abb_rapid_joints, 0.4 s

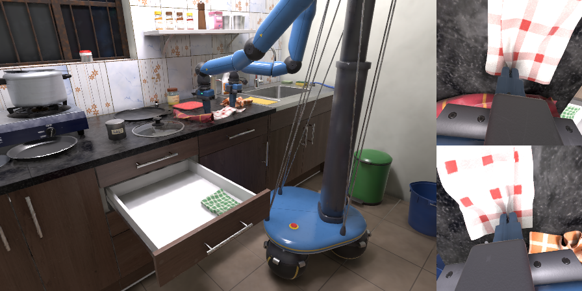R joints 3 1 95 5 -93 -59, 459 -214 833, 6 8 -99, 84 -54 1, 2. L joints -25 37 42 6 -79 -98, 570 -41 833, -4 -9 -100, -84 54 -1, 2. Torso joints 754. Base. Camera 215 1294 1182, 20 -91 -37, -98 -21 -4
T_ROB_R: MoveAbsJ [2.6,1.4,94.9,4.8,-93.1,-59.5], vmax, fine, tool0;
T_ROB_R: g_MoveTo 2.3;
T_ROB_L: MoveAbsJ [-25.4,37.1,42.1,5.8,-79.3,-98.3], vmax, fine, tool0;
T_ROB_L: g_MoveTo 2.4;
Set_torso [754.3];
Set_base [0.0,0.0,0.0];

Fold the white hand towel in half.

T_ROB_R: MoveAbsJ [2.6,1.5,96.1,4.8,-94.5,-59.4], vmax, fine, tool0;
T_ROB_R: g_MoveTo 1.1;
T_ROB_L: MoveAbsJ [-25.4,36.7,44.2,5.8,-81.2,-98.2], vmax, fine, tool0;
Set_torso [746.6];
